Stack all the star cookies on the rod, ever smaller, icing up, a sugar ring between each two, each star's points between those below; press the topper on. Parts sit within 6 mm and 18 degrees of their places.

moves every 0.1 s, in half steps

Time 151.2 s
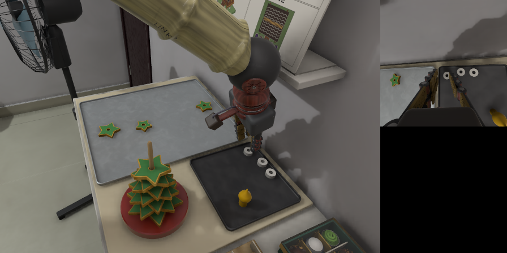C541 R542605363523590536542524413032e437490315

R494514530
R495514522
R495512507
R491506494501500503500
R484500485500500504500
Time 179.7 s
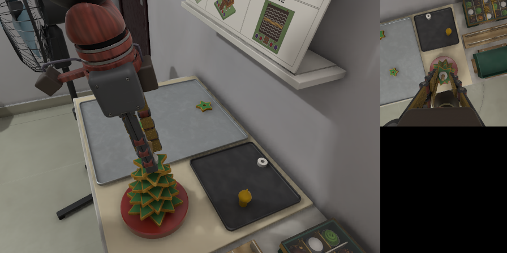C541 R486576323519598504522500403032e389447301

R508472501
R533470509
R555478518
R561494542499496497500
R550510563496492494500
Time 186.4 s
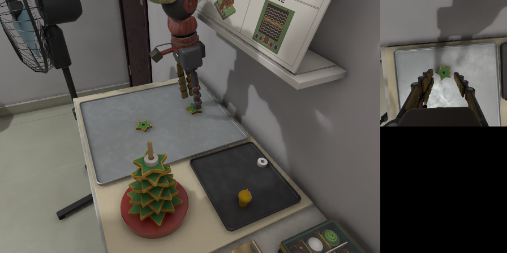C541 R507606408516598508539501408058e421487347

R501508498500504500500
R502518501500506500500
R504522501500508500481
R502520501
R501512498
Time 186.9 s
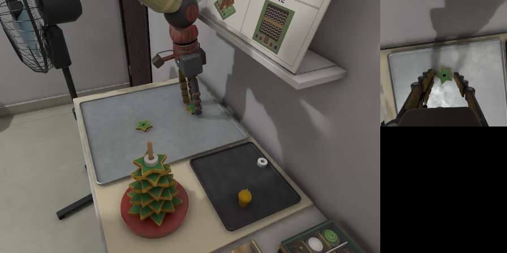C541 R508611409516599507534501406058e423491348

R499504497
hold
hold
hold
hold
hold
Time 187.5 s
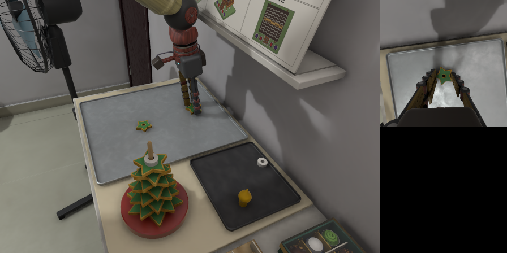C541 R508612409516598507534501406041e423491348

R498482495500500500497
R494466489500502500500
R489448463501508498500
R483440435500514500500
R482434417502518501500
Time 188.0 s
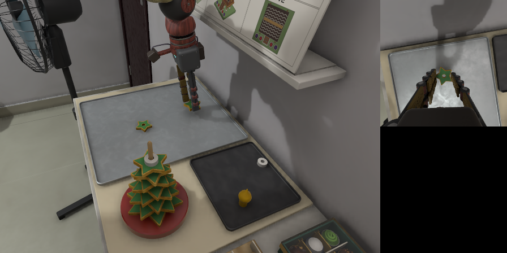C541 R506603402517598506529501404041e419482343

R483438409500520500500
R484442407499522502500
R484442407499522502500
R484442407499522502500
R484440407497522501500
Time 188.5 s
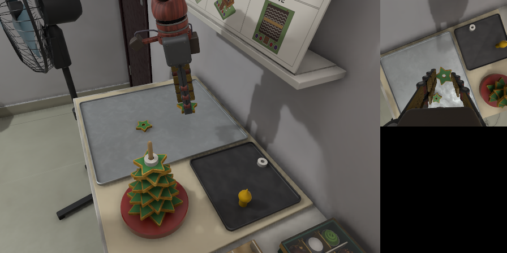C541 R502589380518598504512502401041e410466328

R484440407497522501500
R484440405497522501500
R482442405499522502500
R482442406499522502500
R482440406499522502500
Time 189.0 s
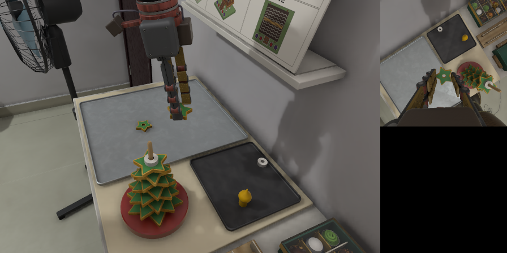C541 R497574356518598500492502400041e400454315

R482442405497522501500
R484448405497522501500
R483458409499522502500
R486476423499518502500
R490492440498514499500
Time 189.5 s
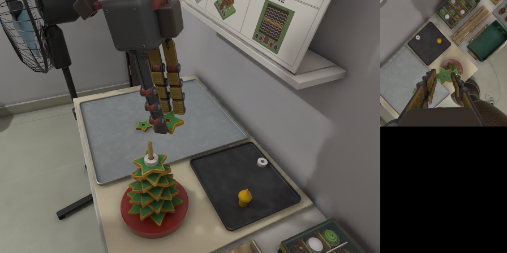C541 R492561330517598497471502404041e390447304

R493502463497510501500
R496502479
R498500488498502499500
R497498492498502499500
hold
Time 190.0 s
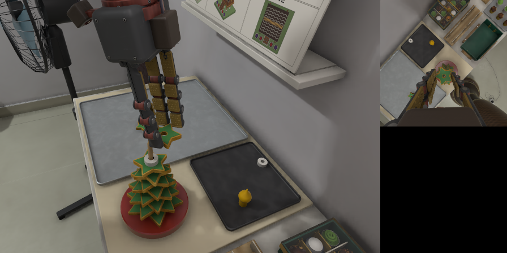C541 R492562324517598495466501406041e389446303

hold
hold
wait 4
R497498501
hold
hold
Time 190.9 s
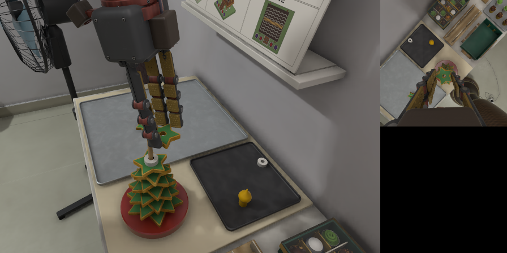C541 R492562324517598495466501406041e389446303

hold
R488496497502500501500
R479498498
R472500500501500503500
R472502500
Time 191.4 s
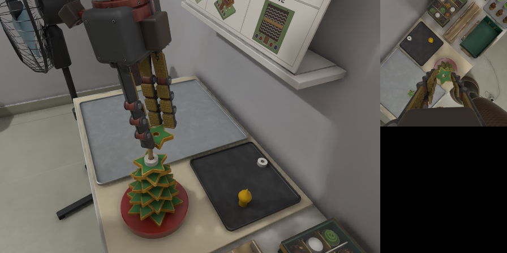C541 R488562324516599495466501406041e387446302

R481508499499502502500
R492512499
R498518499
R499522497
R496532499
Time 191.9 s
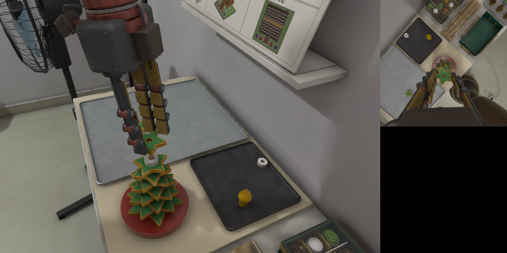C541 R486566324515599495465500406041e388446303

R497538501502500501514
R497530501
R497518501
R496506500
R496500499
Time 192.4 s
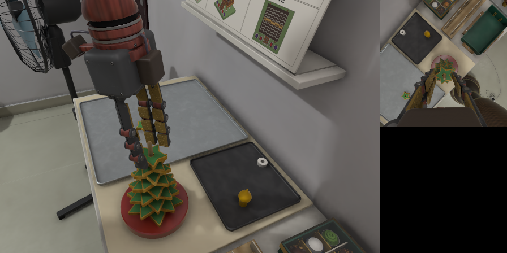C541 R486574324514599495465501406051e391448303

hold
hold
hold
hold
R501484498
R509470495
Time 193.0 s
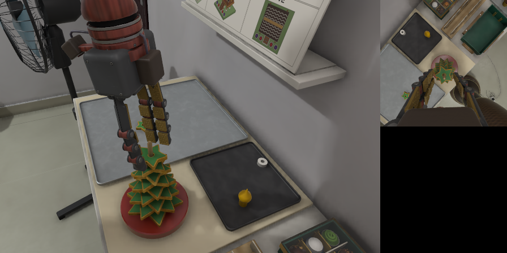C541 R486573324514599495465501406055e390448303

R536468486501498498500
R564478480501496498477
R578502493504488495500
R579522512506478490500
R570534530510472487500
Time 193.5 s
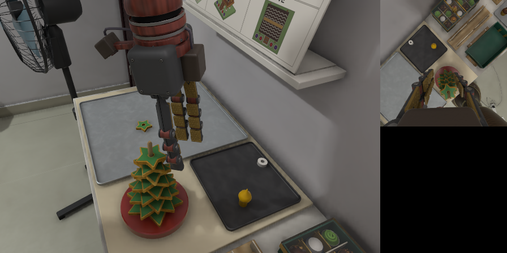C541 R502571323518598499474504404054e400452303

R562538538511468483500
R561542542512466481500
R561544542514466482500
R565548543514466482500
R570550546512466481500
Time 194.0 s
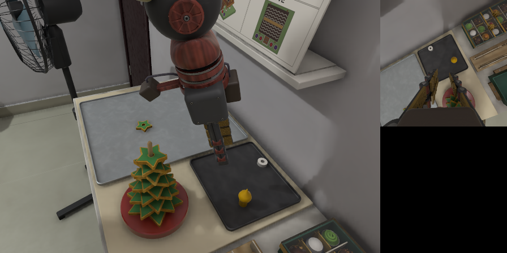C541 R518582333528595515502515401032e413462305

R573552549511468483500
R574554551512470486500
R576554552510474485500
R573552549510478487500
R559540541508482490500
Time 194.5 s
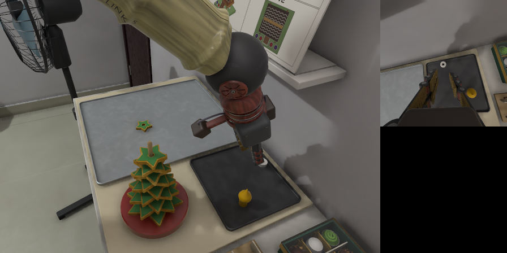C541 R541599347533589533532522408032e430480307

R542528530506486491500
R525514519505492493500
R513506512502496494500
R504502506501498496500
R500500504
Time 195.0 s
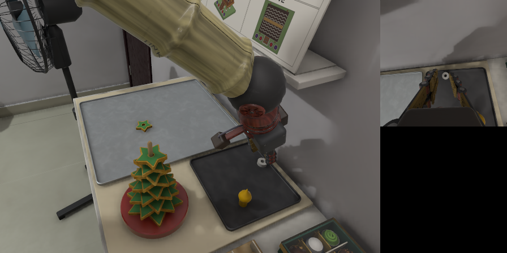C541 R548604352534586538540523411032e436489309

hold
hold
hold
hold
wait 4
R497498507
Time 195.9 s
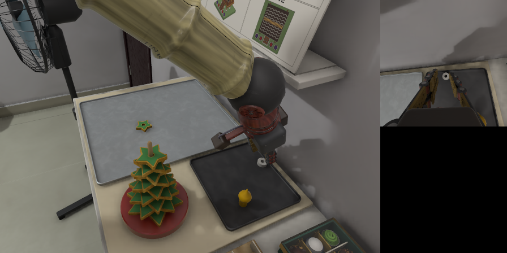C541 R548604352534586538540523411032e436489309

R495502517
R493508527
R492514531
R494516521
R495514507
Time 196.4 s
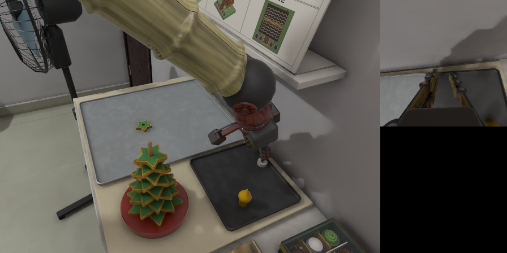C541 R548608359534586538540523411032e437491312

R493506497499500502500
R487498495499500504500
R480496492498500510500
R474496490497500514500
R473496487495500513500
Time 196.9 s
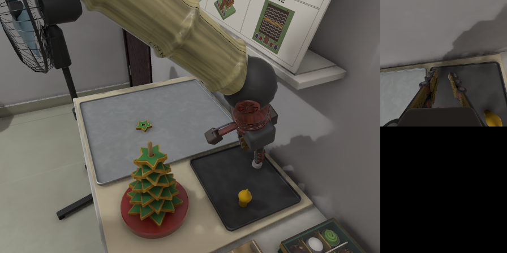C541 R543609357528589536538524411032e437491312

R471498486495500513500
R471498486496500516500
R473496487496500516500
R480496490498500510500
R485496494498500506500
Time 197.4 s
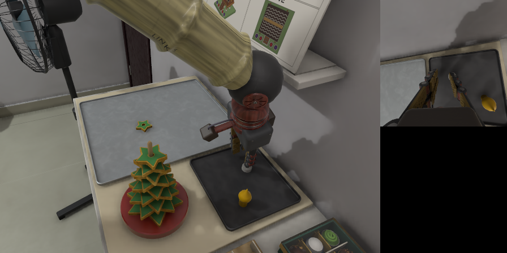C541 R537609354518593533535525410032e437489311

R491486496
R494478498497500501500
R496478494491502501500
R496486490485504500500
R497492486477506499500
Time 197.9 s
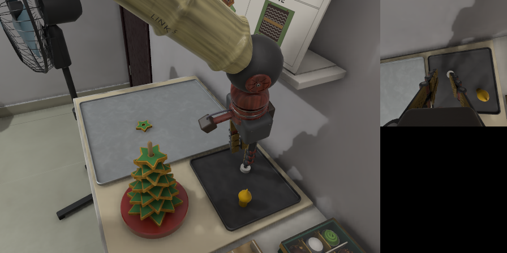C541 R536606352517595524533518407032e435487313

R497494481472506500500
R498496484475506498500
R498496488481504499500
R497496490489502500500
R499496493494502500500
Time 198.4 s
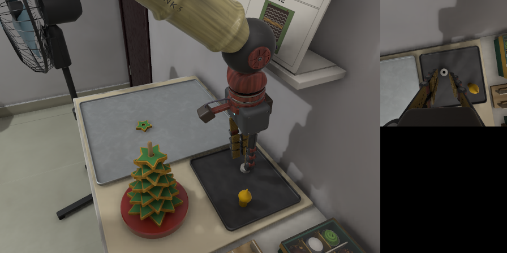C541 R536605349518598507529502404032e435486317

hold
R496496499
hold
hold
hold
R500502500
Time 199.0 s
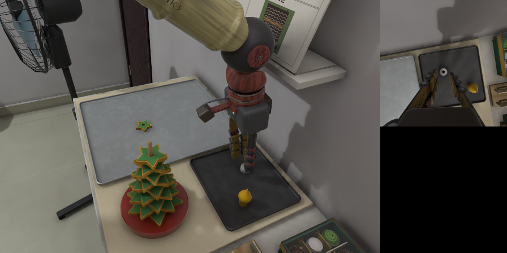C541 R536605349518598506529501404032e434486317

R502510501
R503518503
R505522504500500500486
R504518501
R502512501
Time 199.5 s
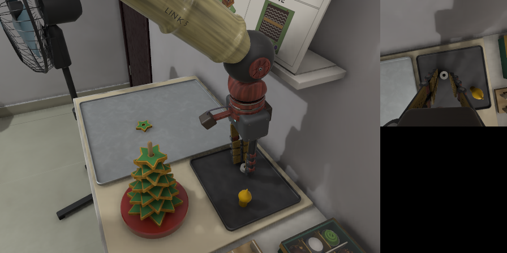C541 R538611349518598506529501404032e437490318

R498504499
hold
hold
hold
R499498497
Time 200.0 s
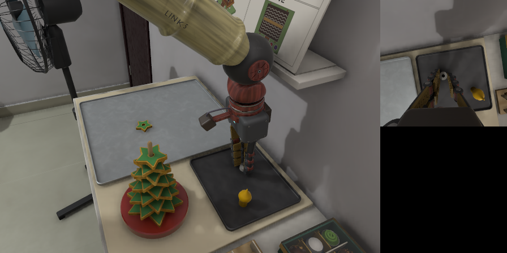C541 R538612349518598506529501404021e437491319

R499498497500500500496
hold
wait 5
R494484498
R487468495
R467448485
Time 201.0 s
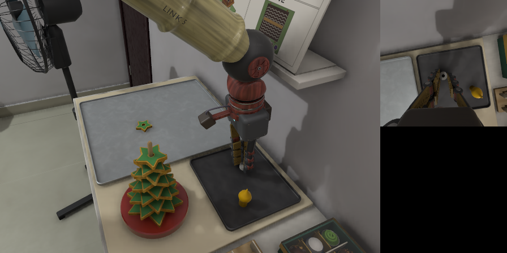C541 R537609349518598506529501404020e436488318

R446436474
R435424468500502500500
R434420467
R436418466499504502500
R438420466
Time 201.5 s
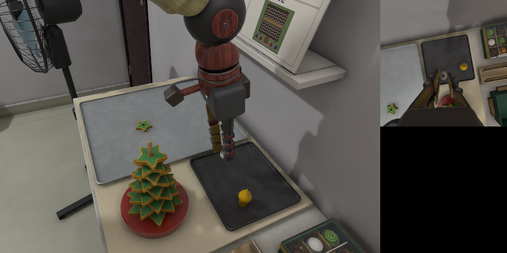C541 R521590341519598506528501404020e420468312

R438420466499504502500
R436420466
R434418465499504504500
R434418465
R434426465499502502500
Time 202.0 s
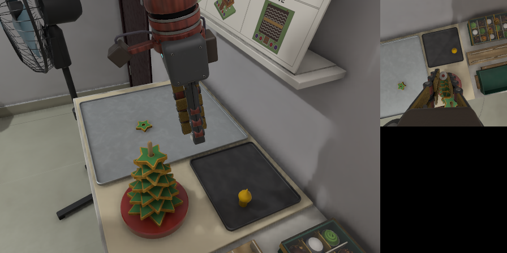C541 R504569332519598505525500403020e400453305

R433440464499504502500
R440464467
R454488475
R470502484
R482502491
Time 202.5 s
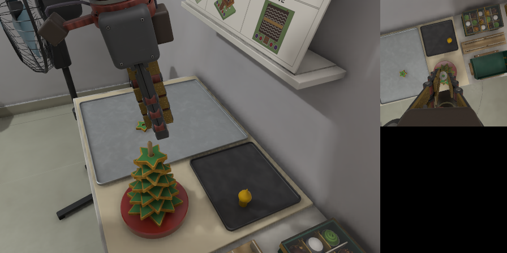C541 R490561325519598505523500403020e386446300

R490498494
Re507488503
hold
hold
hold
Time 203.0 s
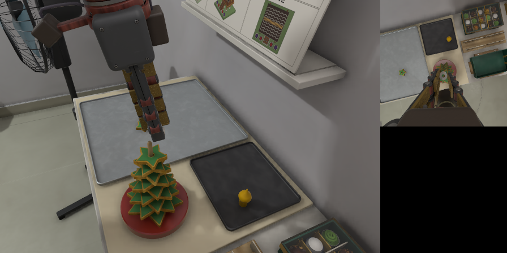C541 R489562325518598504523500403020e386445300

R496498499
hold
hold
hold
R490498494504500501500
R483498489505500504500
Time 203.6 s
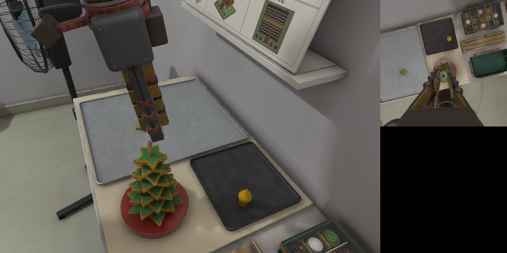C541 R488562324518598505523501403020e385444300

R481500488504500506500
R485506490
R491514494501500503500
R496518499
R498524499
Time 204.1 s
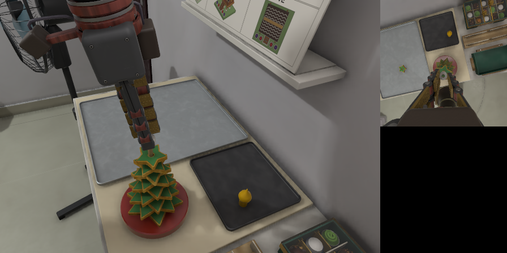C541 R485565323515599507523504403020e386445299

R498530499500500500511
R496526499
R496518499
R496508499
R496502499
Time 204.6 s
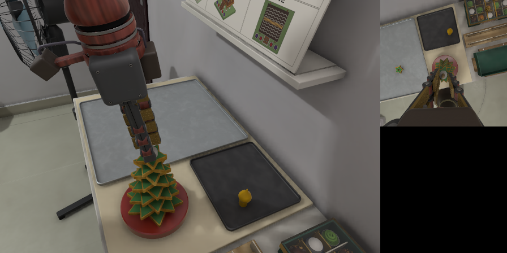C541 R485571323515599507523504403025e388446300

hold
hold
hold
hold
R503484499
R510470502
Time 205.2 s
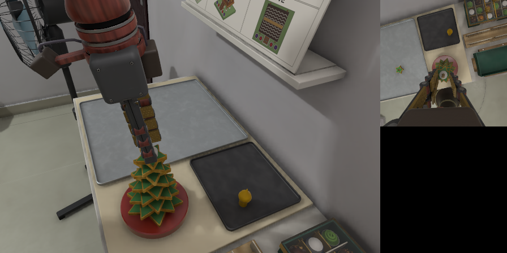C541 R486570323515599507523504403031e388446300

R533468509
R555480520500498500521
R544502539499490502500
R515524558497480503500
R485540574495472502500
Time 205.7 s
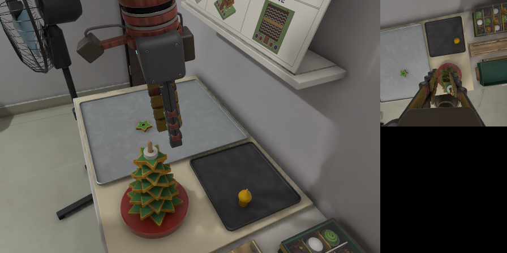C541 R495570333512599507532503405036e397450304

R466548583494466504500
R460554588494464504500
R462556588496466505500
R463556586496468505500
R462556584495470507500
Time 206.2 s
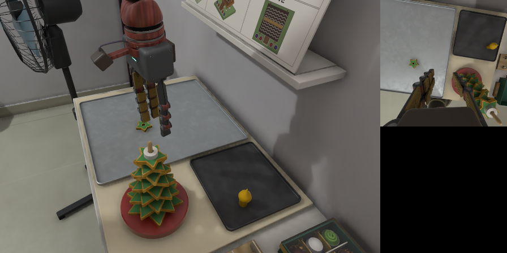C541 R486584355506600504558500418052e402456316

R462556584498472506500
R463554586499474504500
R464554585499478504500
R465552581499482504500
R471544566499486502500
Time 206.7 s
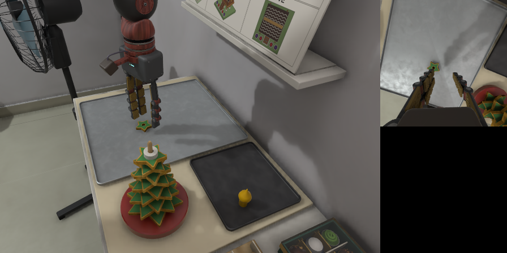C541 R476602380501600500576500435052e407466331

R478532549500490500500
R486518529502494501500
R492508514502496501500
R496500505
R497498501
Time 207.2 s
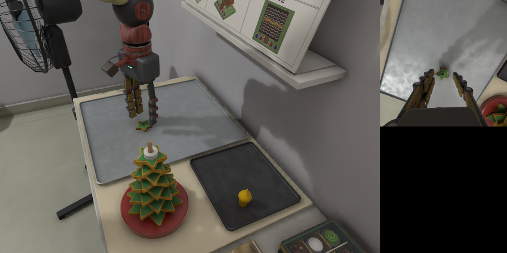C541 R473606387500600500579500438052e408470337

R498498499
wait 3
R499496497
hold
R500496496
R500496496
hold
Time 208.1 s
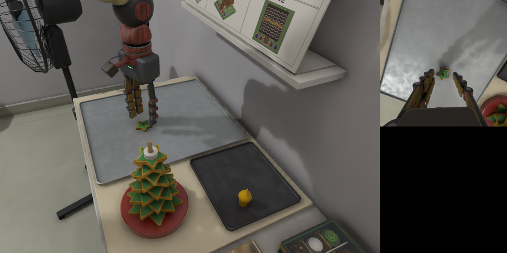C541 R473606387500600500578500438052e408470337

hold
R499502497
R497508497
R495518496
R495522496500500500481
R497520497
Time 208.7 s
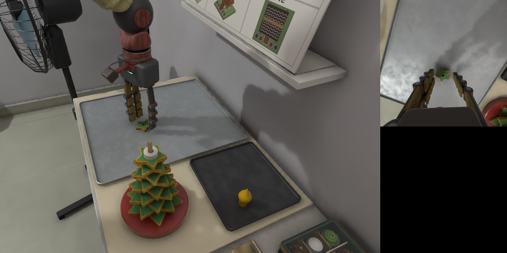C541 R473610387500600500578500438052e409472338

R498512499
R499504497
R499498497
hold
hold
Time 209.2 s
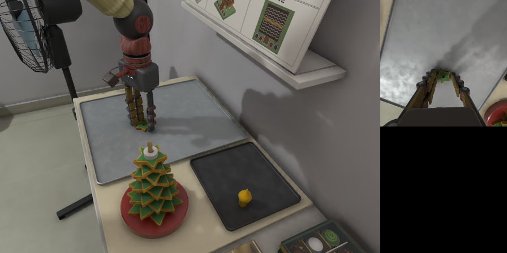C541 R473612387500600500578500438037e409473339

hold
hold
R500480496
R500462489500502500497
R509440467500508500500
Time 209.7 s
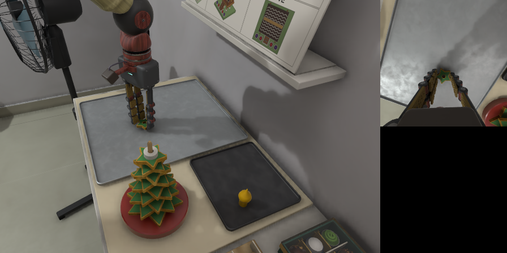C541 R473609386500600500578500438035e408471337

R515428441500516500500
R521422427502522501500
R522424418499526502500
R525424417499526502500
R525424417498526499500
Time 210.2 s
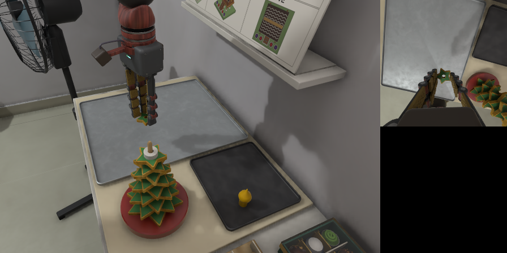C541 R478589368500600501564501423035e403460324

R525424417498526499500
R523424417497526501500
R525424417499526502500
R527424418500526500500
R525430415498524499500
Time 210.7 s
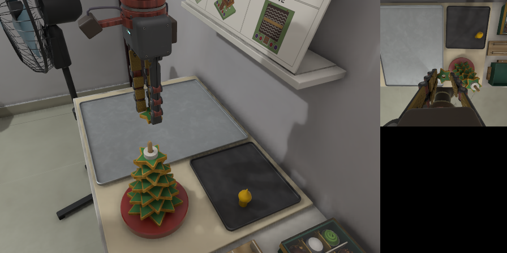C541 R485569346500600501544501410035e398452311

R524438415497524501500
R522460425497520501500
R518486438499516502500
R512502460500510500500
R507502477498504499500
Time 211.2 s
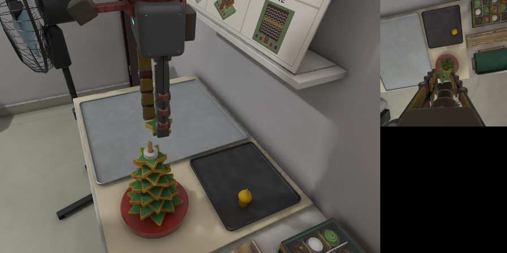C541 R491562328500600501528501404035e397450304

R501500487498502499500
hold
hold
hold
hold
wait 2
